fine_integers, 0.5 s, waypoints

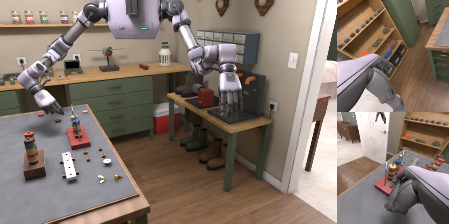R 328 -368 122, -31 28 -91, 74 68 -4, 22, tips 15 20 124, 23 72 125, 5 43 74, -11 40 66, -27 38 59. L 592 425 254, 0 0 -100, -100 0 0, 96, tips 15 12 123, 26 -105 124, 5 -106 125, -16 -106 122, -40 -102 103. Base. Camera 1496 253 584, -93 -4 -36, -5 100 0
32824,-36756,12245,-11052,-24863,-1884,2199,1453,2043,12448,2269,7155,12521,500,4327,7400,-1133,4032,6587,-2704,3759,5944,59225,42451,25372,22208,-22204,32,9600,1501,1198,12309,2592,-10543,12444,500,-10619,12530,-1612,-10634,12168,-3972,-10202,10318,0,0,0

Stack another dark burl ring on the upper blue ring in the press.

20141,-45984,5606,-7014,-26087,-931,2211,1460,1963,12451,2276,7161,12519,500,4329,7411,-1135,4031,6598,-2706,3758,5953,59215,42452,25367,22215,-22204,27,9600,1500,1194,12310,2592,-10540,12445,500,-10616,12531,-1612,-10633,12168,-3972,-10201,10319,10,14,-1
